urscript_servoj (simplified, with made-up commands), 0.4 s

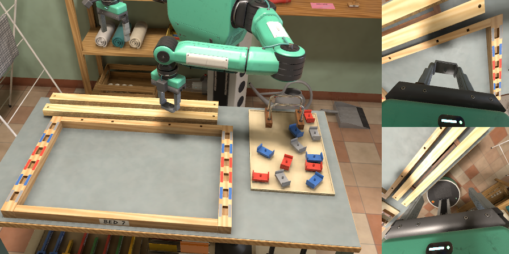R joints 115 36 -89 110 -66 98 -104, 488 -124 320, 0 0 -100, 0 -100 0, 110. L joints 98 44 -92 108 -84 92 -112, 555 186 178, 0 1 -100, -6 100 1, 53. Torso joints 594. Base. Camera 1375 913 1012, -60 -46 -65, -61 79 0
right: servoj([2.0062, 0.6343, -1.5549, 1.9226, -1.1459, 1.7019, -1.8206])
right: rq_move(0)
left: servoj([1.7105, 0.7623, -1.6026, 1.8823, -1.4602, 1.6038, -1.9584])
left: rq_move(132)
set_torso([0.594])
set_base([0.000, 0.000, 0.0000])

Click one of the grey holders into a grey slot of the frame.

right: servoj([2.0094, 0.6280, -1.5541, 1.9243, -1.1441, 1.7022, -1.8133])
left: servoj([1.7108, 0.7712, -1.6012, 1.8895, -1.4604, 1.6016, -1.9595])
left: rq_move(154)
set_base([0.023, -0.039, -0.0398])
